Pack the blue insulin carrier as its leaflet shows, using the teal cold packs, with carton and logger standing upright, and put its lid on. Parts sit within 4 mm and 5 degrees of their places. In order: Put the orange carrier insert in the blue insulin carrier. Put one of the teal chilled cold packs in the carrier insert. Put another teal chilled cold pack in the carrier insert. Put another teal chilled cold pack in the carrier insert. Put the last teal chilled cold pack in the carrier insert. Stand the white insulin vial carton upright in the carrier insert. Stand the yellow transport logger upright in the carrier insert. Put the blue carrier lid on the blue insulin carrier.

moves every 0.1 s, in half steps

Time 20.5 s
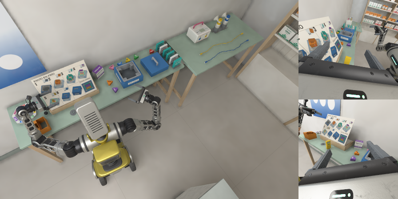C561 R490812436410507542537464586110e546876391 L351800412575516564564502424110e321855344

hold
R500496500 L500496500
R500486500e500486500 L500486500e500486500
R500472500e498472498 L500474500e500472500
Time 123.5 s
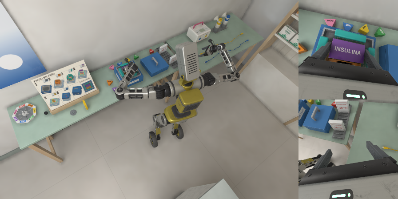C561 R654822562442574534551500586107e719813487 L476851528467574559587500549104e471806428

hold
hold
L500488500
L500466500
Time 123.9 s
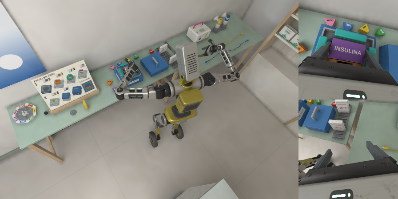C561 R654822562442574534551500586107e719813487 L476851528467574558587500549101e471806428

L497448496
L490442490
L475450472500494500500
L454466448500484500500
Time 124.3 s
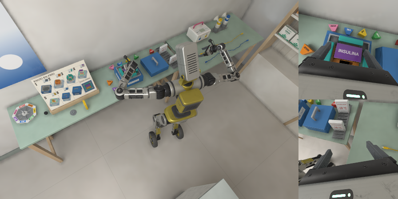C561 R654822562442574534551500586107e719813487 L473839525466574558586500551101e470803424

L441484434500474500475
L436498430500466500500
L439504432498464500500
L439506432498462500500
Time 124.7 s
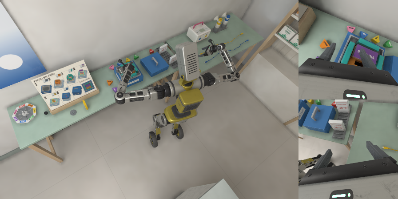C561 R654822562442574534551500586107e719813487 L460838510454574548572500569076e472798413

L439504432500462500500
L440506430500462500500
L440506430500462500500
L440504430500464500500
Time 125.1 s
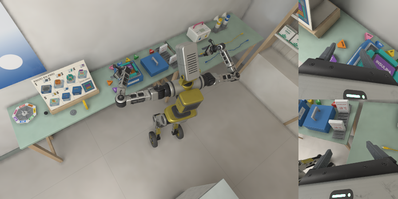C561 R654822562442574534551500586107e719813487 L446839495442574534549499587076e474795405

L440504430498464500500
L442504429498462500500
L443504431500462500500
L443506431500462500500
